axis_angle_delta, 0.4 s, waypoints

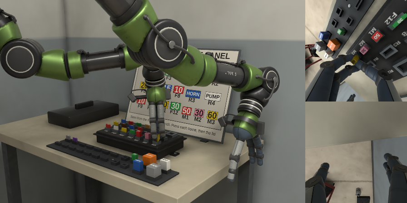R 569 -399 5, 0 0 -100, 100 0 0, 126, tips 0 -75 146, 12 74 147, -12 74 147. L 500 -161 67, -23 -27 -94, 77 54 -34, 0, tips 0 5 142, 12 -13 146, -12 4 141. Base. Camera -225 -773 376, 73 64 -22, 66 -75 -1

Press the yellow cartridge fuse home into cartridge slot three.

right position: 0.0 0.0 0.0
left position: -0.3 0.0 -1.0; rotation: 0.68 0.70 -0.20 0.2; thumb: 0.0 -2.7 -1.6; index: 0.0 3.9 -2.6; middle: 0.0 1.7 -1.2
base: 0.0 0.0 0.0
